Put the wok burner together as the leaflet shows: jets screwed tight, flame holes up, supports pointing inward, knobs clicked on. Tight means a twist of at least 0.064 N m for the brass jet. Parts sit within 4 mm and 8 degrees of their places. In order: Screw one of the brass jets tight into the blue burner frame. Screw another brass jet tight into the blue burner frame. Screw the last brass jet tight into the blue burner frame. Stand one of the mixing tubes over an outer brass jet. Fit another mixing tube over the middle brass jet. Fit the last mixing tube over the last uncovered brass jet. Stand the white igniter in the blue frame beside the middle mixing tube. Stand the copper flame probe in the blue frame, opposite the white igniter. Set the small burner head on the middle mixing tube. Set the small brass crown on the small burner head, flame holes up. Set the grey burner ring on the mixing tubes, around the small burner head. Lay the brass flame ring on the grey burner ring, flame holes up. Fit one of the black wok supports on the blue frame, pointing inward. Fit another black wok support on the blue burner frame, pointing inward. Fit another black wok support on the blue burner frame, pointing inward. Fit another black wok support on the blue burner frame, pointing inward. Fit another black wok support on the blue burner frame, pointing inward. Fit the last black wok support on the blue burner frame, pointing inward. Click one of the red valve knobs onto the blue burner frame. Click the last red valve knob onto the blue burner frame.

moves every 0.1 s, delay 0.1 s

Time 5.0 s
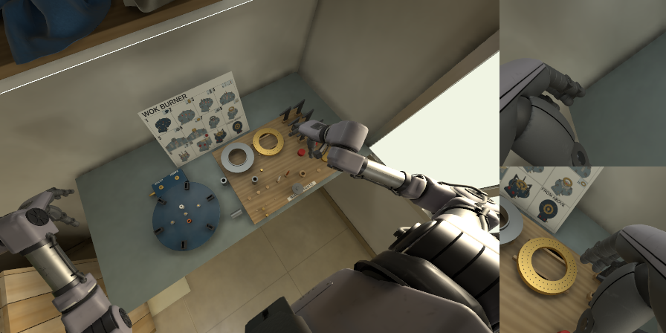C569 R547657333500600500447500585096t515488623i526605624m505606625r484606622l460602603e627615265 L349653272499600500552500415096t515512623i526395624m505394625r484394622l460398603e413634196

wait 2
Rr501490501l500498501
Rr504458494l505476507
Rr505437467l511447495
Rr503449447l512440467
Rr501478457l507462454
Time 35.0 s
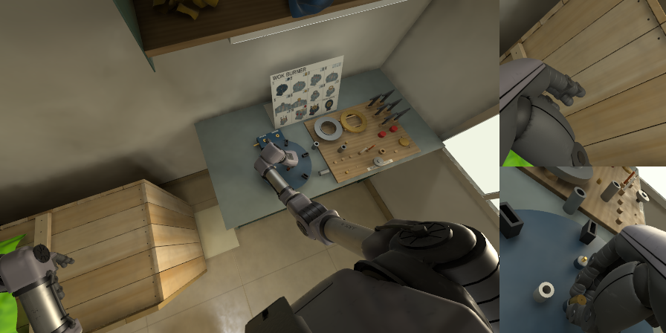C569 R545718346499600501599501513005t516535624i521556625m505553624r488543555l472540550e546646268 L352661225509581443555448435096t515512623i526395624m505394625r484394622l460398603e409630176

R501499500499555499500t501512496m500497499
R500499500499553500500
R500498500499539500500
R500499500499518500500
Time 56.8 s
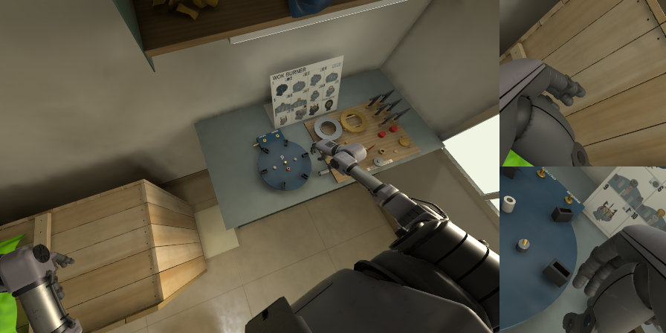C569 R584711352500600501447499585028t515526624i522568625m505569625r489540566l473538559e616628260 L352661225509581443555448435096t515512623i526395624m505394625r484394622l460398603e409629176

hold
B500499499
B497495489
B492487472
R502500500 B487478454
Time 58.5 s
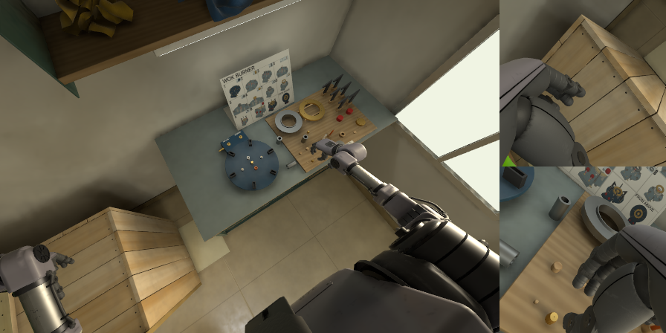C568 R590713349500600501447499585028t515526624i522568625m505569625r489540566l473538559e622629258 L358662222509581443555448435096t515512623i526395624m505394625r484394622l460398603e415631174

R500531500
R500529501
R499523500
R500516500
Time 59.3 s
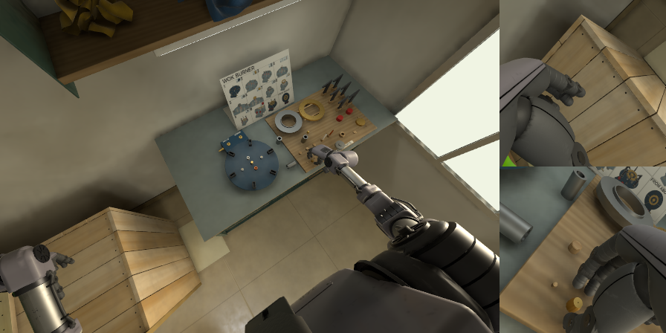C568 R590728349500600501447499585028t515526624i522568625m505569625r489540566l473538559e611637261 L358662222509581443555448435096t515512623i526395624m505394625r484394622l460398603e415631174

hold
R500502500499500500500
R500503500
R500504500
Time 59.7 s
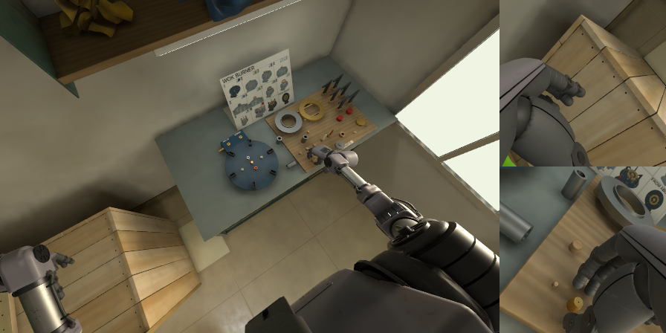C568 R590728349500600500447499585028t515526624i522568625m505569625r489540566l473538559e610637261 L358662222509581443555448435096t515512623i526395624m505394625r484394622l460398603e415631174

R500500500
hold
hold
hold
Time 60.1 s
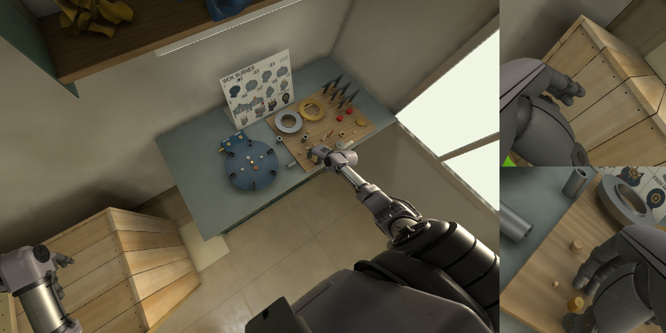C568 R590729349500600500447500585028t515525624i522568625m505569625r489540566l473538559e610637261 L358662222509581443555448435096t515512623i526395624m505394625r484394622l460398603e415631174

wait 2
R500500499t500502500m500499500
Rt500505500i500497500m500496500
Rt500505500
Rt500505500m500496500
Rt500504500i500497500m500496500
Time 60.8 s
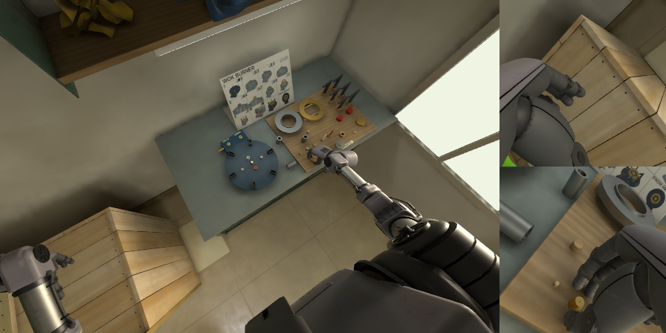C568 R590728349500600500447500585022t515529624i522566625m505566625r489540566l473538559e610637261 L358662222509581443555448435096t515512623i526395624m505394625r484394622l460398603e415631174

Rt500504500m500496500
Rt500504500i500497500m500496500
Rt500504500i500497500m500496500
Rt500505500i500497500m500496500
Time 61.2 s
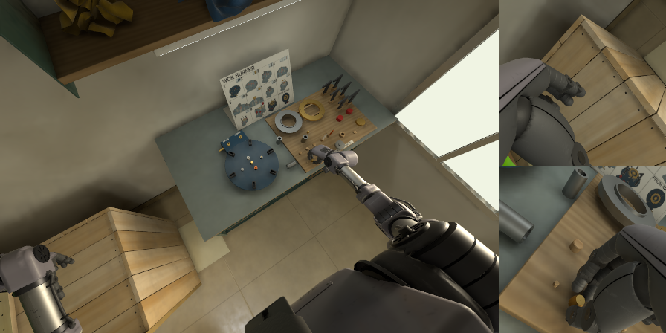C568 R590728349500600500447500585012t515534625i522562625m505560625r489540566l473538559e610637261 L358662222509581443555448435096t515512623i526395624m505394625r484394622l460398603e415631174

Rt500505500i500497500m500495500
Rt500501500i500497501m500495500
Rt500503499i500501500m500499500
Rt501509497i500498499m500498498r500500499l500500499
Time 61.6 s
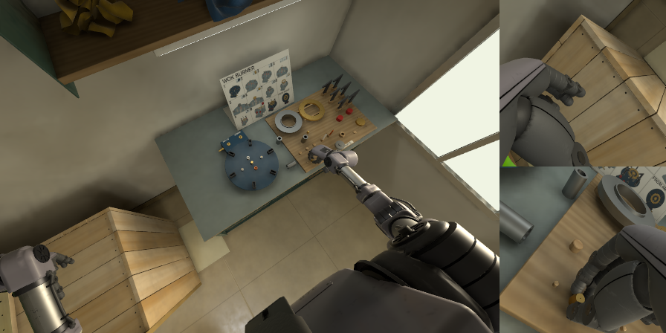C568 R590728349500600500447500585008t515536625i522560625m505557626r489540566l473538559e610637261 L358662222509581443555448435096t515512623i526395624m505394625r484394622l460398603e415631174

Rt501515495i500495498m500496497r500500497l500500497
Rt501515495i499493498m500494497
Ri499492497r500500497
Rr500500497l500500498
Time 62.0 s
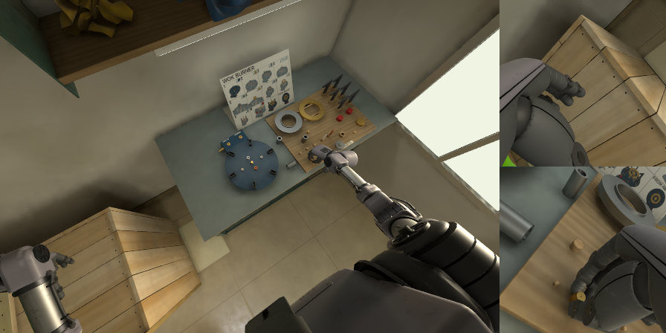C568 R590729349500600500447500585005t515539624i522561625m505557625r489540564l473538557e610637261 L358662222509581443555448435096t515512623i526395624m505394625r484394622l460398603e415631174

Rm500493497l500500498
Rr500500497l500500498
R500499500t501508497i500495499m500496498l500501498
R499495500500499500500r500501497l500501498
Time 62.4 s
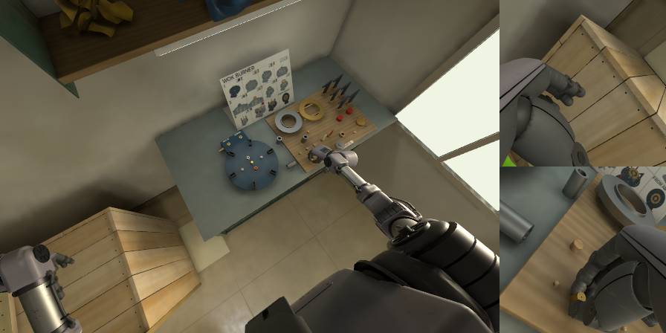C568 R590729349500600500447500585004t515539624i522560625m505556625r489540560l473538554e610637261 L358662222509581443555448435096t515512623i526395624m505394625r484394622l460398603e415631174

R498491500500495500500t502509497l500501498
R494489499500488500500r500501498l500501498
R489490498500480500500
R485492496500472500500
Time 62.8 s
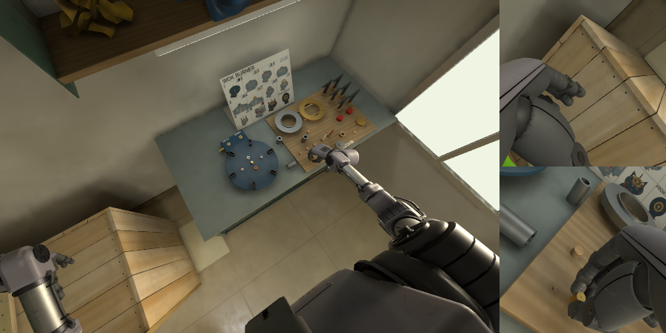C568 R589726349500600500441500580005t515538624i522560625m505557625r488541557l473539552e613635261 L358662222509581443555448435096t515512623i526395624m505394625r484394622l460398603e415631174

R482492496500466500500t501511497i500494498m500495498r500501499l500501499
R481492496500463500500t501512496i499493498m500494498
R480492496499463501500t501513495i499493497m500494497r500501499
R480491495499463501500
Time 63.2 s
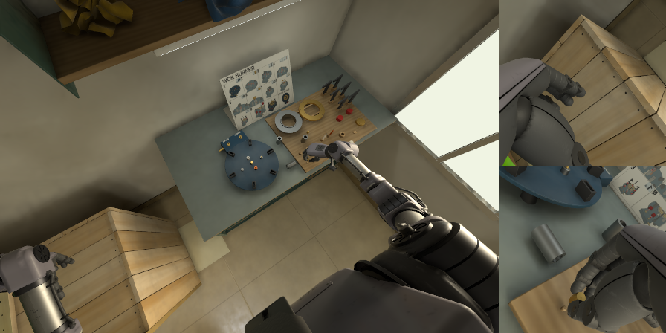C568 R582723347501600501412500547005t515539624i522560625m505556625r488542556l472540551e612633268 L358662222509581443555448435096t515512623i526395624m505394625r484394622l460398603e415631174

R481491496499464500500
R481492495499463500500
R480493495499462500500
R480493495499463500500
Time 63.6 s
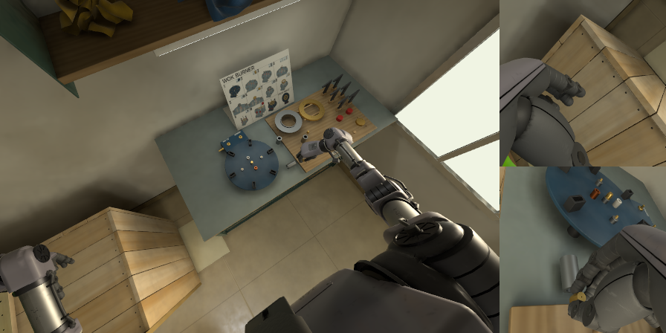C568 R574719345500600501400500495004t515539624i522560625m505556625r488543556l472540550e603634278 L358662222509581443555448435096t515512623i526395624m505394625r484394622l460398603e415631174

R479492495499463500500
R480492496499464499500
R481493495500464499500
R482493495500466499500
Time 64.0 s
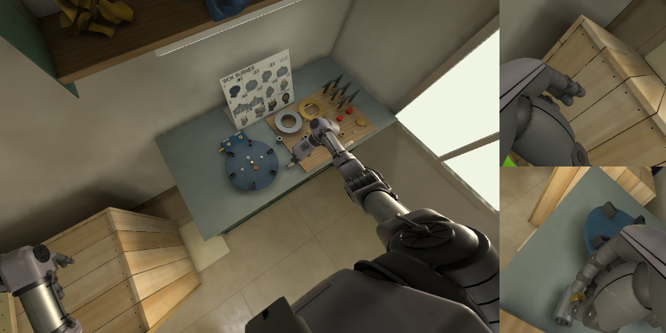C568 R565716343499600501420500440004t515539624i522560625m505556625r488543556l472540550e585635288 L358662222509581443555448435096t515512623i526395624m505394625r484394622l460398603e415631174

R484493496499470499500
R487494497499476499500
R490496498499482499500
R495498498499489499500
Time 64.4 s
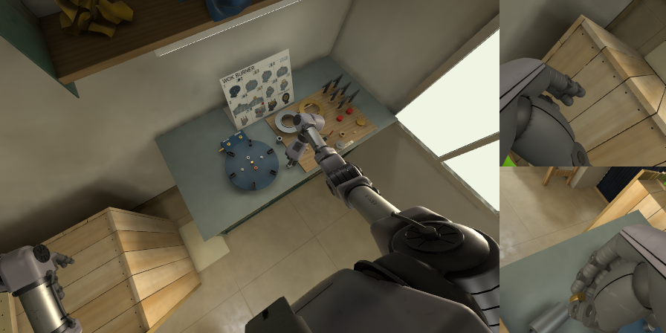C568 R559713342499600500447500415004t515539624i522560625m505556625r488543556l472540550e576635291 L358662222509581443555448435096t515512623i526395624m505394625r484394622l460398603e415631174

hold
hold
hold
B500500501
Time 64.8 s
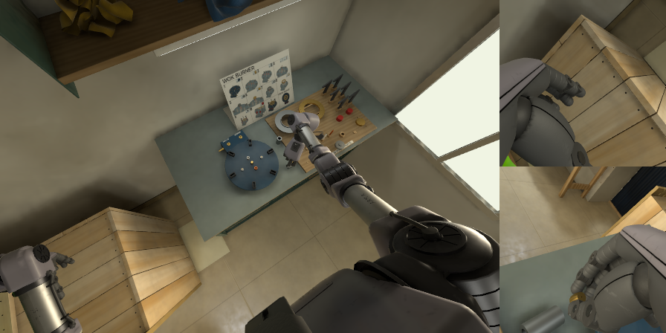C568 R558713341500600500456500410004t515539624i522560625m505556625r488543556l472540550e572635292 L358662222509581443555448435096t515512623i526395624m505394625r484394622l460398603e415631174

B504501511
B509504528
B515506545
B518508556
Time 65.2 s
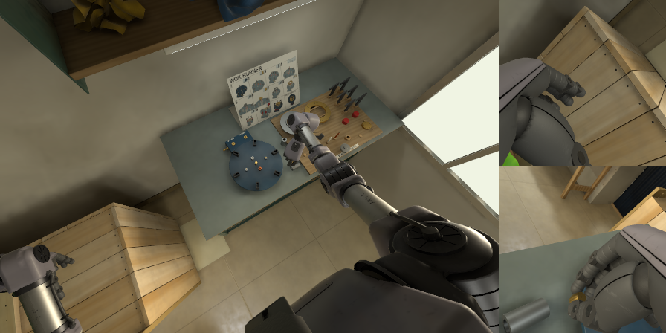C569 R553711342500600500459500409004t515539624i522560625m505556625r488543556l472540550e571633292 L358660216511581443557448437096t515512623i526395624m505394625r484394622l460398603e416629170

R499500500 B519508557
B516507547
B510504532
hold
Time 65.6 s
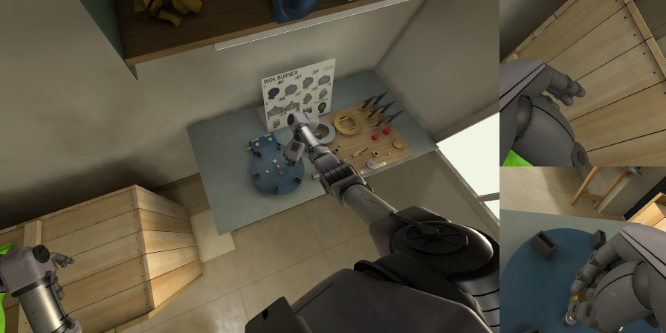C568 R552711341500600500457500410004t515539624i522560625m505556625r488543556l472540550e569633291 L354661219510582443556448436096t515512623i526395624m505394625r484394622l460398603e412630172

Rt502512496i499492497
hold
hold
Rt501511496i499493498m500495498
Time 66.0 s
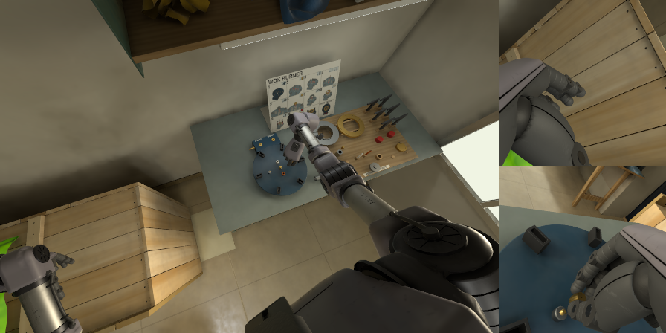C569 R553715341500600500456500410004t515538624i522559624m505556624r488543556l472540550e568637292 L354664221510582443555448435096t515512623i526395624m505394625r484394622l460398603e411633173

Rt501508498i500495499m500497499
hold
hold
hold
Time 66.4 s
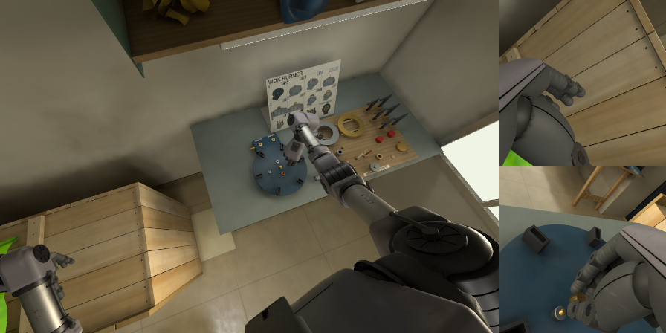C569 R553715341500600500456500410005t515538624i522560625m505556625r488543556l472540550e568637292 L354664221510581443555448435096t515512623i526395624m505394625r484394622l460398603e411633173

R501505502
R501509504
R501509504
R501506502t501510497i500494498m500495498
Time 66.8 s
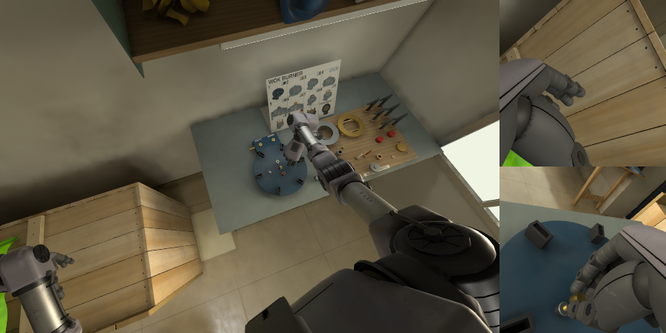C569 R554717342500600499456499410005t515538624i522560625m505556625r488543556l472540550e566635294 L354664221510581443555448435096t515512623i526395624m505394625r484394622l460398603e411633173

R501503501
hold
Rm500496498
hold
hold
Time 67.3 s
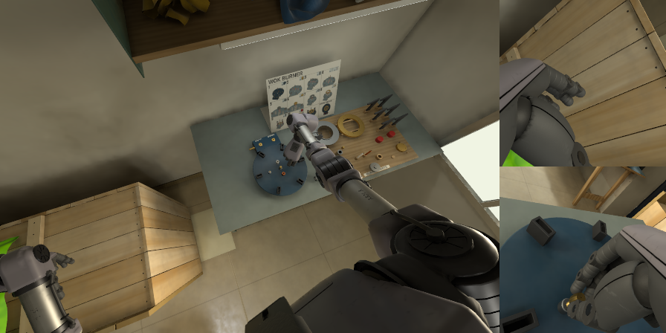C569 R554718342500600500456500410005t515538625i522560625m505556625r488543556l472540550e564634296 L354664221510581443555448435096t515512623i526395624m505394625r484394622l460398603e411633173

R500501500
hold
R500503501
R500504501
R500505500
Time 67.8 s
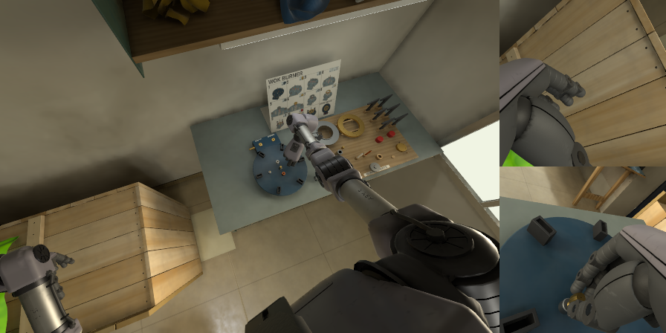C569 R554719342500600500456500410005t515538625i522560625m505556625r488543556l472540550e563633297 L354664221510581443555448435096t515512623i526395624m505394625r484394622l460398603e411633173

R500506499
hold
hold
Rt500509497
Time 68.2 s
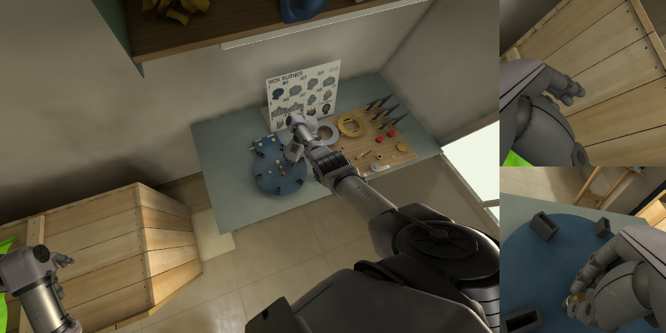C569 R554721342500600499456500410005t515538625i522560625m505556625r488543556l472540550e561631299 L354664221510581443555448435096t515512623i526395624m505394625r484394622l460398603e411633173

Rt501511496i499493497
R500501500500504500500t500509497i500494498
R500501500500521500500t501511497i500493498
R501501500501540500500t501513496m500495498
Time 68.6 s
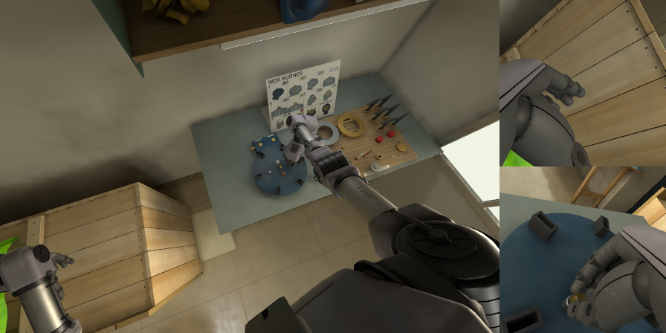C569 R554721342500600499446500416005t515538624i522560625m505556625r488543556l472540550e565633296 L354664221510582443555448435096t515512623i526395624m505394625r484394622l460398603e411633173

R501501499501550500500i499492497
R501500498500552500500i499491497
R500501498500553501500t501511496
R500501498501552501500
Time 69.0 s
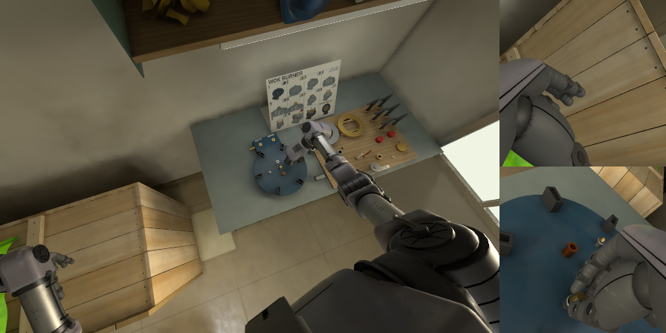C569 R554721342502600499407501464004t515539624i522560625m505556625r488543556l472540550e582640284 L354664221510582443555448435096t515512623i526395624m505394625r484394622l460398603e411633173

R500501498501552501500
R500501498501551501500
R500501498501552501500
R499501498501552500500
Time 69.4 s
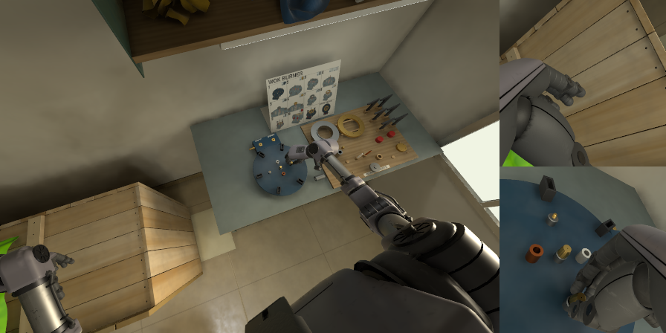C569 R554721341501600499407501536004t514538624i522559625m505556625r488543556l472540550e598642265 L354664221510582443555448435096t515512623i526395624m505394625r484394622l460398603e411633173

R499501498501552500500t502513496i499493498
R498501499501551500500
R498502499501551500500
R498502499501552500500
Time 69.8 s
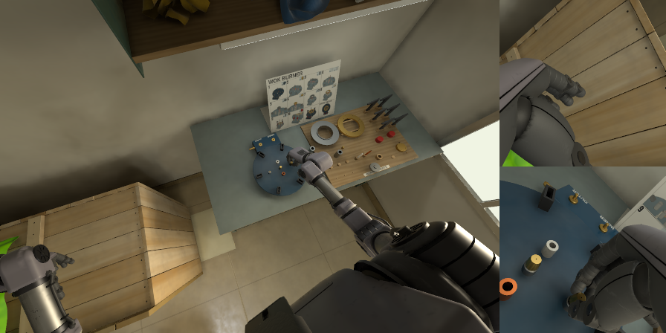C569 R554721341500600499456501590004t514538625i522559625m505556625r488543556l472540550e593648249 L354664221510581443555448435096t515512623i526395624m505394625r484394622l460398603e411633173

R498501499501551499500
R497502499501552499500
R497502500500552499500
R497502501500552499500
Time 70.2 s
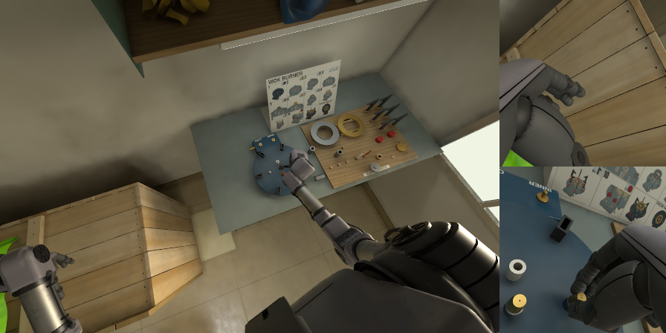C569 R553721341500600499528501596004t514538625i522559625m505556625r488543556l472540550e578653243 L354664221510581443555448435096t515512623i526395624m505394625r484394622l460398603e411633173

R498502501500552499500
R498501501500552499500
R498501501500551499500t504513495
R498501501500552499500
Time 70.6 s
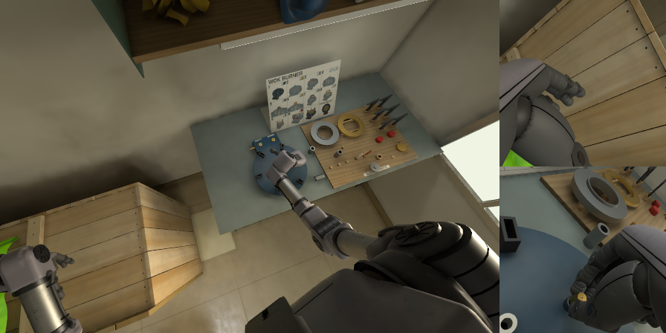C569 R553721341499600500585501552004t514538624i521559625m505556625r488543556l472540550e561653252 L354664221510581443555448435096t515512623i526395624m505394625r484394622l460398603e411633173

R498501502500553499500
R499501502499551500500
R499500502499551500500t502511496i499492497
R500500502499552500500
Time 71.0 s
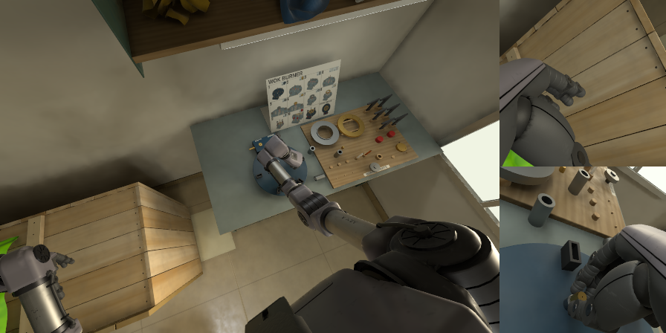C569 R553721342500600500598501480004t515539624i522560625m505556625r488543556l472540550e550648270 L354664221510581443555448435096t515512623i526395624m505394625r484394622l460398603e411633173

R500500502499551500500
R500500501499537500500
R500499501499518500500
R499500500500504500500
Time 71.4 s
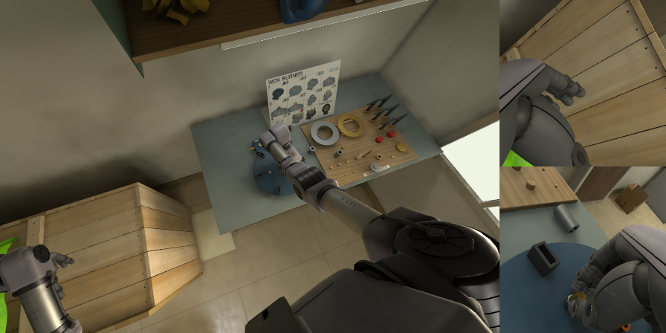C569 R553721342500600500570500428004t515539624i522560625m505556625r488543556l472540550e546638288 L354664221510582443555448435096t515512623i526395624m505394625r484394622l460398603e411633173

hold
Rt501508497i499493497m500496498
Rt501504499i500497499m500498499
Rt500501500i500500501m500501500
Rt500499500i500501500
Rm500501500
Rt500499500i500500499
R500500500t500498500i500501500m500502500
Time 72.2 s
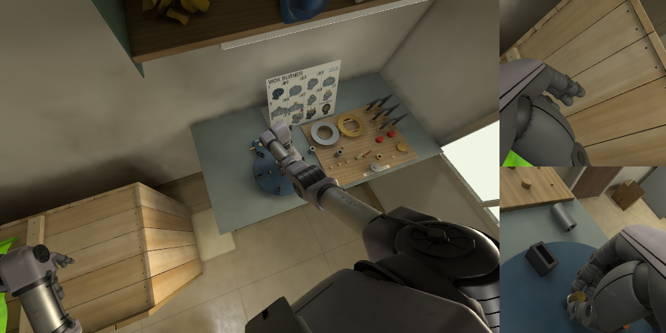C569 R553721342500600500569500428008t515537624i522562625m505558625r488543556l472540550e546637289 L354664221510581443555448435096t515512623i526395624m505394625r484394622l460398603e411633173

Rt500494500i500505500m500506500r500499502l500499501
Rt500493500i501506500m500507500r500499505l500499504
Rm500505500r500497506l500499505
Ri500501500m500501500r500498506l500499505
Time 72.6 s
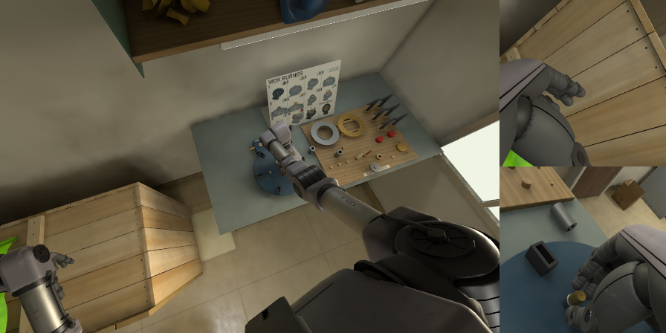C569 R553721342500600500569500428019t515531624i522567625m505564625r488542559l472539553e546637289 L354664221510581443555448435096t515512623i526395624m505394625r484394622l460398603e411633173

R500500500500485500500i500498500r500499505l500499504
R500500501500464500500t500499500i500497500r500500504l500499504
R499502499500450500500i500497500
R499501499500447500500
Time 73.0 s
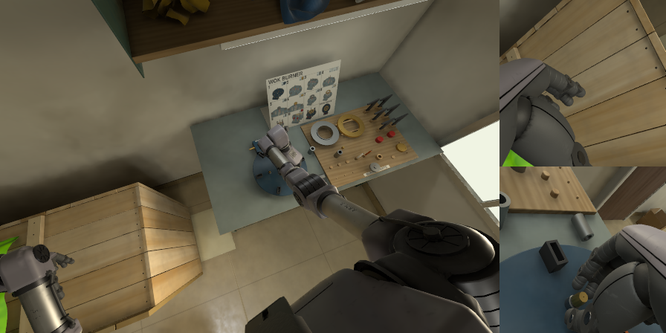C569 R553721342500600500589500454020t515530624i522566625m505564625r489540565l473538559e547641283 L354664221510581443555448435096t515512623i526395624m505394625r484394622l460398603e411633173

R500500499500446500500
R500500500501446500500
R499500500501446500500
R499500499501445500500
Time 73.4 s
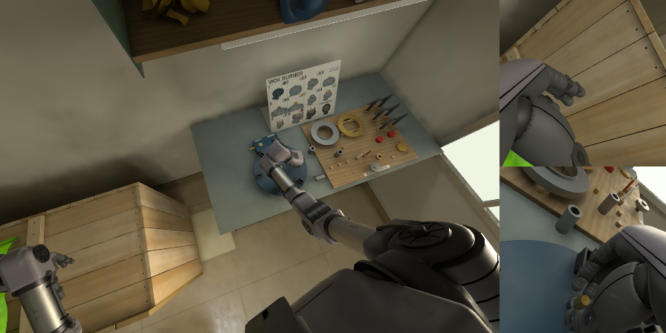C569 R553721343500600499592501538020t515529624i522564625m505564625r489540566l473538559e556652259 L354664221510581443555448435096t515512623i526395624m505394625r484394622l460398603e411633173

R500500499501445500500
R500500499501446500500
R500500500501446501500
R499500500500445501500
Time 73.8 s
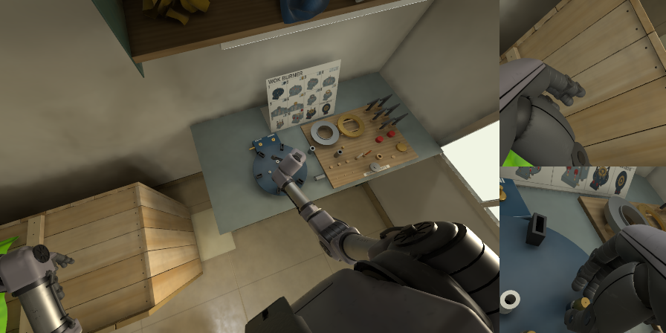C569 R552721342501600499547501588020t515529624i522564625m505564625r489540566l473538559e567654248 L354664221510581443555448435096t515512623i526395624m505394625r484394622l460398603e411633173

R500499500500447501500
R500499500501448501500
R501499500501448502500
R501499500500449502500
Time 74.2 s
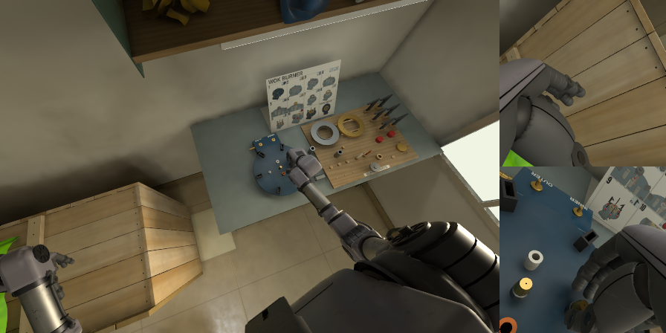C569 R552722342501600499473501596020t515529624i522564625m505564625r489540566l473538559e583651245 L354664221510581443555448435096t515512623i526395624m505394625r484394622l460398603e411633173

R500498500500448501500
R500499500500448501500
R500499500499447501500
R500498500499447501500
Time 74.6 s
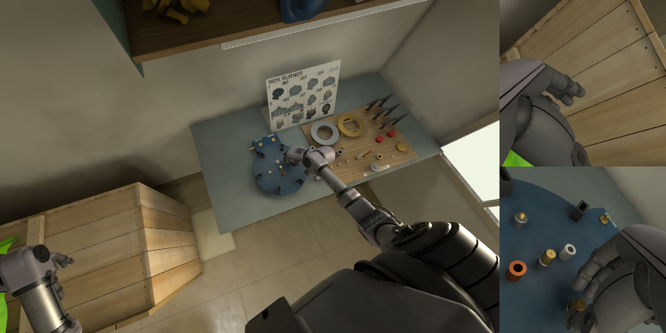C569 R553722342502600500416501553020t515529624i522564625m505564625r489540566l473538559e596646256 L354664221510581443555448435096t515512623i526395624m505394625r484394622l460398603e411633173

R499498501499446501500
R499499501498445501500
R500499501498446501500t500502500i500498500m500497500
R500498500498446501500t500504500i500496500m500496500
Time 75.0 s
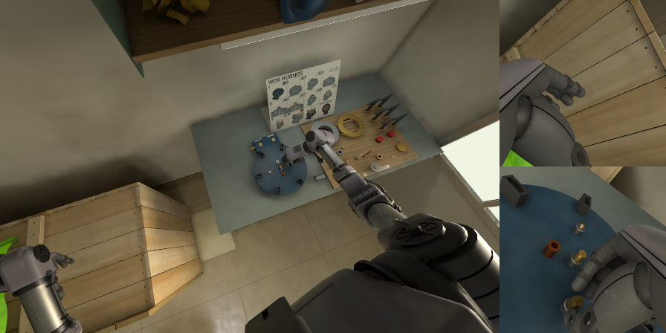C569 R553722342501600501402501480020t515529624i522564625m505564625r489540566l473538559e590642275 L354664221510581443555448435096t515512623i526395624m505394625r484394622l460398603e411633173

R500499499499445500500t500504500m500495500
R499499500499446500500t500504500i500496500m500495500
R499499499498455499500t500504500i500496500m500495500
R500497498498475499500t500504500i500496500m500495500
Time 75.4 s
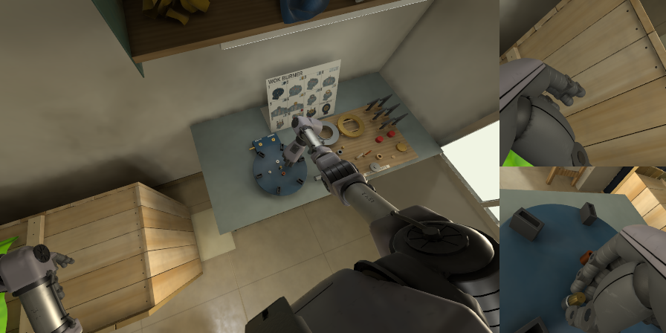C569 R553722342499600501444500417011t515533624i522560625m505558625r489540566l473538559e569636293 L354664221509581443555448435096t515512623i526395624m505394625r484394622l460398603e411633173

R502497496t500499500i500500499m500495500
Rt500498500i500501500m500495500
Rt501505499i500498500m500500499
R500500500500500500500t501512497i500495499m500499498r500500498l500500499
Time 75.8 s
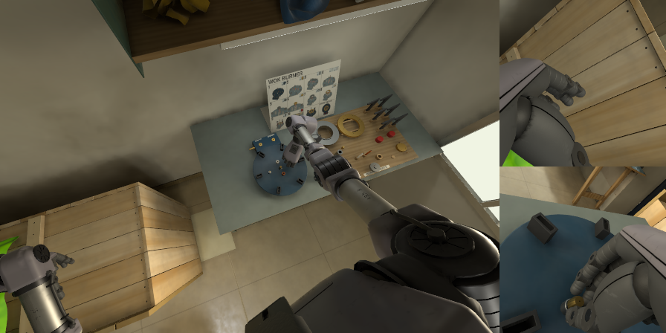C569 R553721341500600500455500410009t515532625i522559625m505553625r489540566l473538559e562633296 L354664221510581443555448435096t515512623i526395624m505394625r484394622l460398603e411633173

Rm500498498r500500497l500500497
Ri500495498m500496498
Rt502511496r500500497
R500501499500510500500t503514496i500494498m500496498r500500497l500500498
